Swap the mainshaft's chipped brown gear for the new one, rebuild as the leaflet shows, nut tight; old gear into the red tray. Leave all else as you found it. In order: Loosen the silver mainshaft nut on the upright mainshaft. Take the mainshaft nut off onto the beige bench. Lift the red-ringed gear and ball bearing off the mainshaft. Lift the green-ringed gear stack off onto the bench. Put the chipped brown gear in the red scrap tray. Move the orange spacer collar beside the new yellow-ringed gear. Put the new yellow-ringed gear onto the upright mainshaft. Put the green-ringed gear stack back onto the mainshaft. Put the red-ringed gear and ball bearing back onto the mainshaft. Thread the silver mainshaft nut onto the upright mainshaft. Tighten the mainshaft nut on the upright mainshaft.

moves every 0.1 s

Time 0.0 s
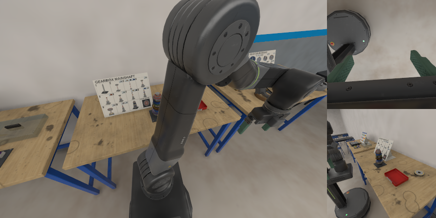C545 R598603318500600500599500513110e514511296

R499499500
R493499504500501500500
R484498511500503500500
R471497522500507500500
R459495531500512500500
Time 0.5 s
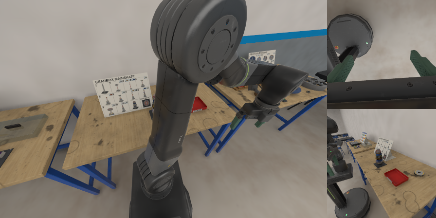C545 R590602324500600500600500506110e510510296

R450495538500516500500
R446495540500518500494
R446496541500521500500
R446496541501523500490
R446496541501524501500
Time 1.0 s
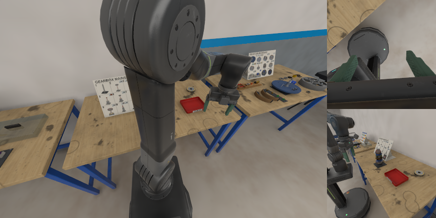C545 R563600346501600500595499469094e496508291

R445497541501525501491
R445497541501526501500
R445498541501527501490
R446498541500528501500
R446498541500528501491
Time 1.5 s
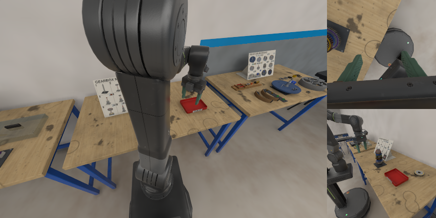C545 R534599368501600499569499428067e493508291

R446498542501527501500
R446499542501526501494
R446499542501526501500
R446499541501525500500
R446499541500523500500
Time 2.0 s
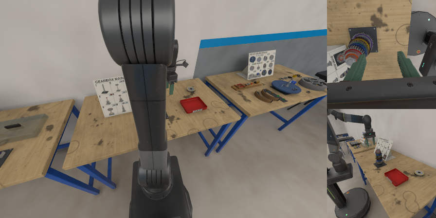C545 R506598390501600500529499404060e491509302

R446500541500521501500
R447500541501519501500
R449500539501517501500
R458500532501512501500
R471500523501508501500
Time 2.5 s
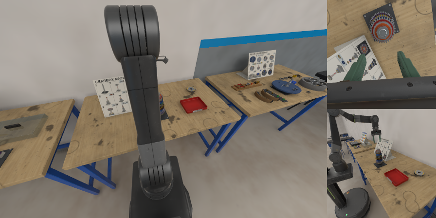C545 R481599409501600500500500400060e484514319

R484499512
R494499504
R499499500500500500500
hold
hold
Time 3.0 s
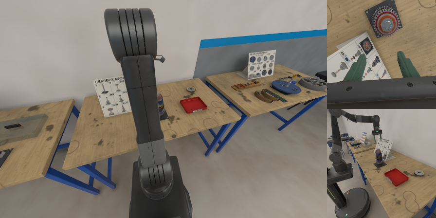C545 R478598411500600500497500400060e483515322

R502502498500502500500
R506506497500506500500
R509509495500510500500
R511511494501514501495
R512512494501516500500
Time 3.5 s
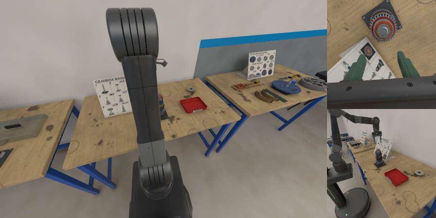C545 R482603410500600500480500402060e484515322

R512511495500517500491
R511511495500517500500
R511511495500518500496
R510510494500518500500
R509510495500517500500
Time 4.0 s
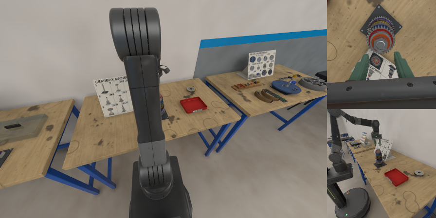C545 R488609407500600500450500413047e485515322

R508511496500517500500
R507512497500517500500
R505511497500514500500
R503510497500510500500
R502511498501506500500
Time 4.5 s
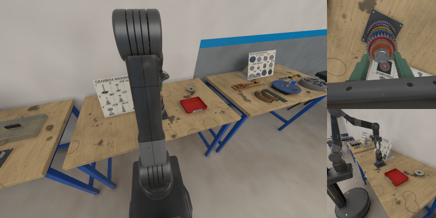C545 R491615406499600500430499428047e486515323

R501514499
R500511499500500499500
R500505499
hold
R500499499500500500460
R500499499500500500460
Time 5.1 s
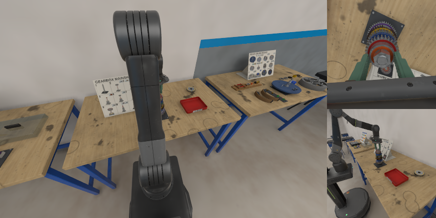C545 R491619406500600500430500429047e486516325

R500499499500500500460
R500499499500500500460
hold
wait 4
R500499500501493500500
R500499500501487500500
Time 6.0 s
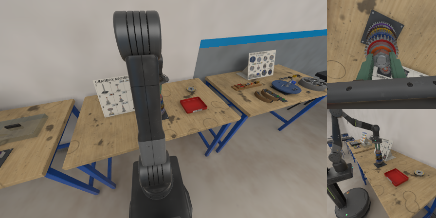C545 R491619406500600500432500427029e486516325

R500499499500483500500
R500499499500480500500
R500499499500466500500
R500499499500451500500
R500499499500445501500
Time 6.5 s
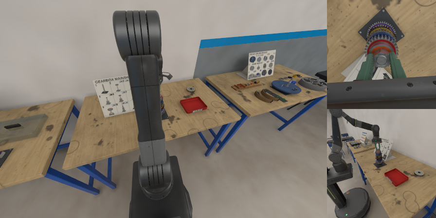C545 R490619406500600500479500402029e486516325

R500499499500444501500
R500499499500444500500
R500499499500444500500
R500499499500444500500
R500499499500444500500
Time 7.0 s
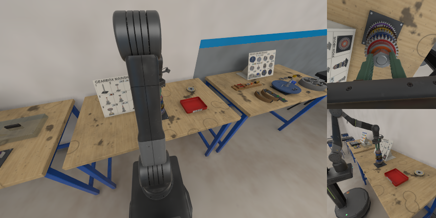C545 R490619406500600500573500432029e486516325

R500499499500444500500
R500499499500444500500
R500499499500444500500
R500499499500444500500
R500499499500444500500
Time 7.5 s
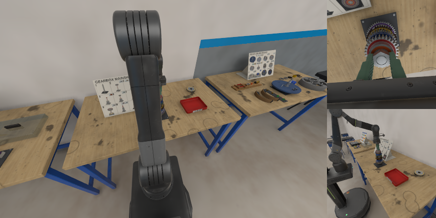C545 R490619406500600500596500528029e486516325

R501499499500444500500
R501499499500444500500
R501499499500443500500
R501499499500443500500
R501499499500444500500
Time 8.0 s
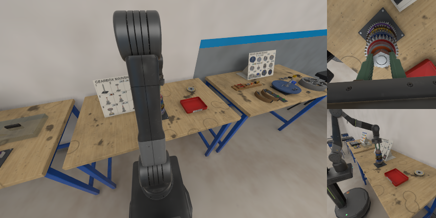C545 R490619406500600500524500597029e486516325

R501499499500444500500
R501499499500444500500
R501499499500444500500
R501499499500444500500
R501499499500444500500
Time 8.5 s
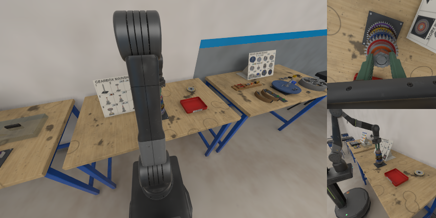C545 R490619406500600500429500571029e486516325

R501499499500448500500
R501499500500467500500
R501499500500487500500
hold
hold
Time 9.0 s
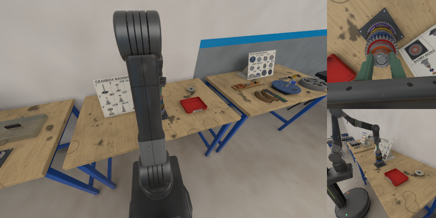C545 R490619406500600500404500527029e486516325

R501499500500501500514
R501499500500501500512
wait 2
R500499499
hold
R500499498501504500500
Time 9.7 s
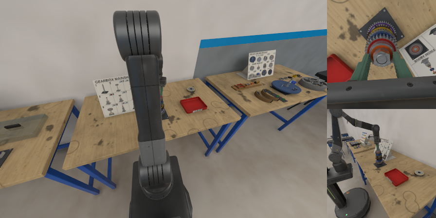C545 R490619406500600500404500528043e486516325

R500500499501522500500
R500499499500542500500
R500499499500552500500
R500499499500555500500
R500500499500555500500
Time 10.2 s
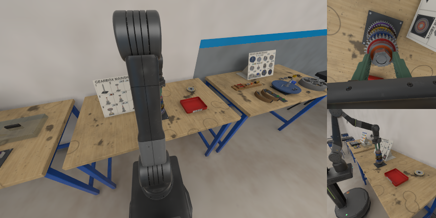C545 R490619406500600500446500584041e486516325

R500500499500554500500
R500499499500554500500
R500499499500555500500
R500499499500555500500
R500500499500554500500
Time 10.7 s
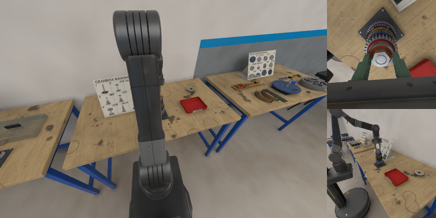C545 R490619406500600500543500591041e486516325

R500499499500554500500
R500499499500555500500
R500499499500555500500
R500500499500554500500
R500500499500554500500
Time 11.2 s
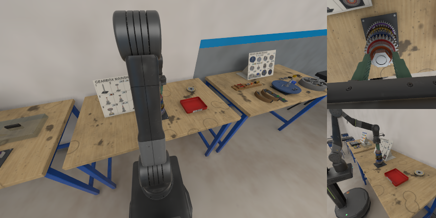C545 R490619406500600500599500513041e486516325

R500499499500554500500
R500499498500555500500
R500499498500555500500
R500499499500554500500
R500499499501554500500
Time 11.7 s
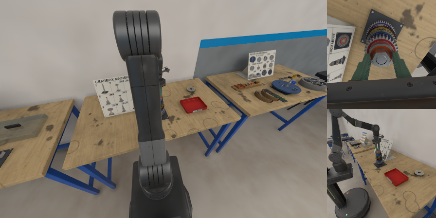C545 R490619406500600499564499423041e486516325

R500500499501555500500
R500499499500555500500
R500499499500554500500
R500500499500554500500
R500500499500554500500
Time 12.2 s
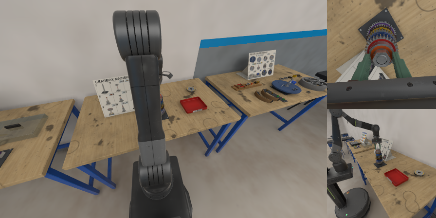C545 R490619406500600500469500405041e486516325

R501499499500551500500
R500499499501533500500
R500499499
hold
R500499499500500500460
hold
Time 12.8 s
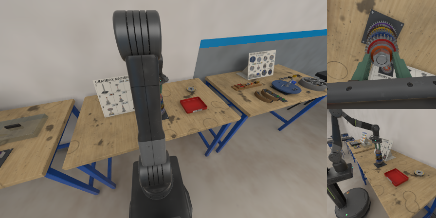C545 R490619406500600500428500431041e486516325

hold
hold
hold
hold
R501500499500496500500
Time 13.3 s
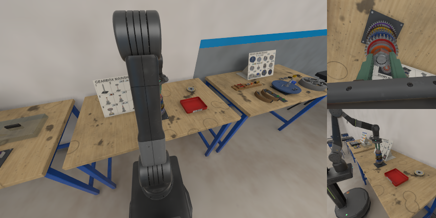C545 R490619406500600500428500431029e486516325

R501500499500477500500
R501500499500457500500
R501500499500447500500
R501500499500446500500
R501500499500446500500
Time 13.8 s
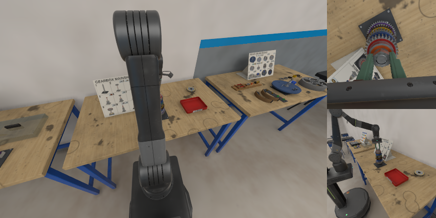C545 R490619406500600500501500400029e486516325

R501500499500445500500
R501500499500445500500
R501500499500445500500
R501500499500445500500
R501500499500445500500
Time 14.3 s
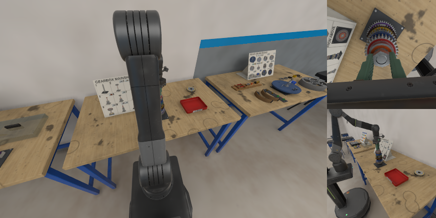C545 R490619406500600500585500448029e486516325

R501500499500445500500
R501500499500446500500
R501500500500446500500
R500500500500445500500
R500500500500445500500
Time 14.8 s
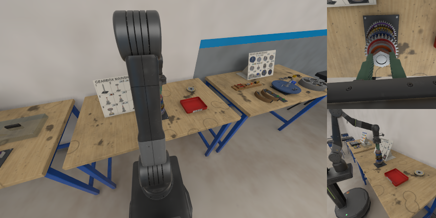C545 R490619406500600500590500544029e486516325

R500500499500445500500
R500500499500446500500
R500500499500446500500
R500500499500445500500
R500500499500445500500
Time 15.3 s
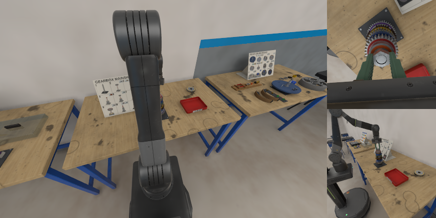C545 R490619406500600500510500599029e486516325

R500500499500446500500
R500500499500446500500
R500499499500445500500
R500499499500445500500
R500499499500445500500
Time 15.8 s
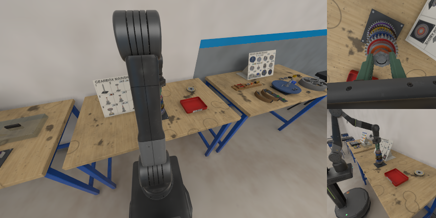C545 R490618406500600500422500562029e486516325

R500500499500449500500
R500500499500468500500
R500500499500488500500
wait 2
R500500499500500500515
R500500499500500500512
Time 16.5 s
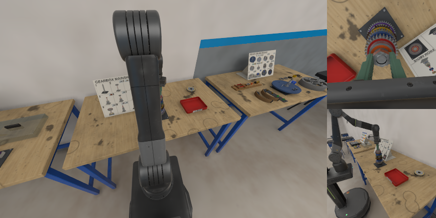C545 R490618406500600500404500527029e486516325

hold
hold
R500499499500504500500
R500499499500523500500
R500499499500543500500
